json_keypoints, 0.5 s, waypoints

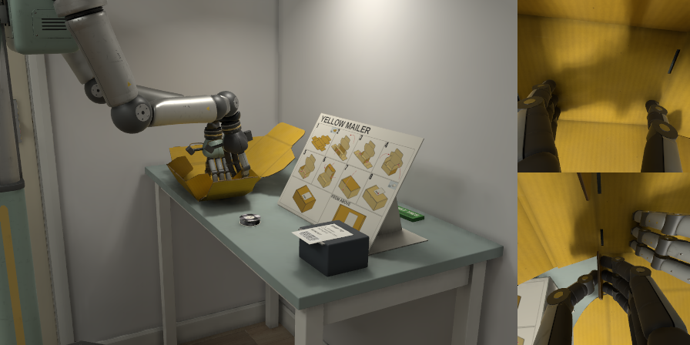R 568 -107 66, 23 -1 -97, 7 100 1, 0, tips 0 -13 144, 23 3 146, 0 3 146, -23 2 146. L 536 30 17, 2 0 -100, 10 100 1, 126, tips 0 74 146, 23 -76 145, 0 -76 146, -23 -75 146. Base. Camera -198 -1560 526, 48 84 -27, 87 -49 0
{"right": {"points": [540.8, -105.8, 182.6, 567.6, -116.9, 65.8, 569.0, -97.0, 65.9], "thumb": [0.0, -12.9, 144.5], "index": [23.0, 3.1, 146.4], "middle": [0.0, 2.6, 146.1], "ring": [-23.0, 1.9, 145.7]}, "left": {"points": [533.8, 29.2, 136.8, 543.0, 102.4, 17.2, 528.9, -43.0, 16.5], "thumb": [0.0, 74.4, 145.6], "index": [23.0, -76.3, 145.4], "middle": [0.0, -75.6, 145.5], "ring": [-23.0, -75.4, 146.1]}, "base": [0.0, 0.0, 0.000]}

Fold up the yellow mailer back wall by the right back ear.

{"right": {"points": [493.7, -102.8, 160.0, 533.9, -114.9, 47.1, 535.3, -94.9, 47.2], "thumb": [0.0, 4.0, 136.2], "index": [23.0, -6.4, 141.8], "middle": [0.0, -6.5, 141.8], "ring": [-23.0, -5.1, 142.7]}, "left": {"points": [530.2, 28.1, 119.6, 537.2, 100.1, 1.8, 526.7, -36.5, -2.5], "thumb": [0.0, 69.6, 147.8], "index": [23.0, -66.9, 149.4], "middle": [0.0, -69.0, 148.8], "ring": [-23.0, -70.4, 147.9]}, "base": [0.0, 0.2, 0.000]}
